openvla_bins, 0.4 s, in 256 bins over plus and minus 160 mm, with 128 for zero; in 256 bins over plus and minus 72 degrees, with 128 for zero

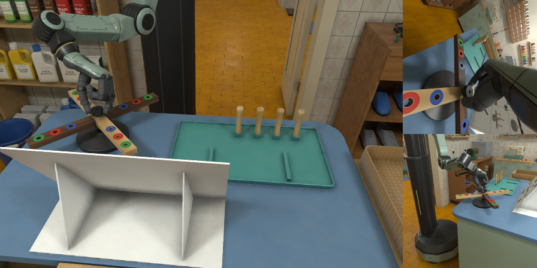R -312 -77 952, -2 98 17, 100 3 -3, 18, tips 19 30 149, 20 83 150, 8 52 88, -13 49 79. Camera 1480, 0 -79 -61

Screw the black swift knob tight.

129 129 128 131 176 164 7 129 134 127 129 121 126 128 128 124 128 128 125
